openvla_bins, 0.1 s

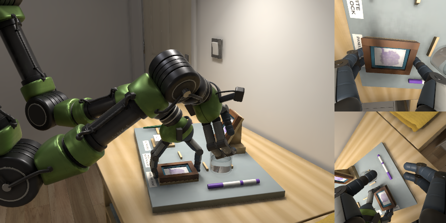R 142 72 715, 50 78 37, -25 55 -80, 54, tips 0 -36 133, 12 35 135, -12 35 135. L 27 159 875, 2 95 31, 98 -7 16, 99, tips 0 57 145, 12 -60 146, -12 -60 146. Base. Camera 1310, -2 -95 -30

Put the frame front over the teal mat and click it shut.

128 128 128 128 128 128 109 128 128 128 128 128 128 128 128 128 128 128 128 128 128 128 170 128 128 128 128 128 128 128 128 128 128 128 128
